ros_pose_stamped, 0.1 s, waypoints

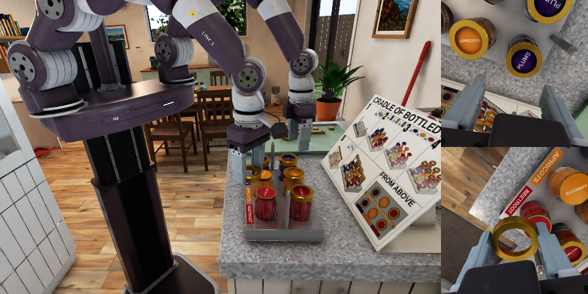R 466 57 181, -1 -1 -100, 4 100 -1, 55. L 477 289 177, 1 0 -100, -75 67 -1, 71. Base. Camera 760 -334 480, -63 65 -43, 73 68 -6
right_pose: {position: {x: 0.4664, y: 0.0565, z: 0.1809}, orientation: {x: -0.022, y: -1.000, z: 0.005, w: 0.007}}
right_gripper: {position: 0.0546}
left_pose: {position: {x: 0.4767, y: 0.2886, z: 0.1771}, orientation: {x: -0.409, y: 0.913, z: -0.004, w: 0.004}}
left_gripper: {position: 0.0709}
base: {forward: 0.0000, left: 0.0000, turn_left: 0.000}

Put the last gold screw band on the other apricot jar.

right_pose: {position: {x: 0.4827, y: 0.0852, z: 0.1798}, orientation: {x: 0.131, y: -0.991, z: 0.001, w: 0.003}}
right_gripper: {position: 0.0447}
left_pose: {position: {x: 0.4479, y: 0.3372, z: 0.1765}, orientation: {x: -0.490, y: 0.872, z: 0.000, w: 0.002}}
base: {forward: -0.0002, left: 0.0003, turn_left: 0.000}
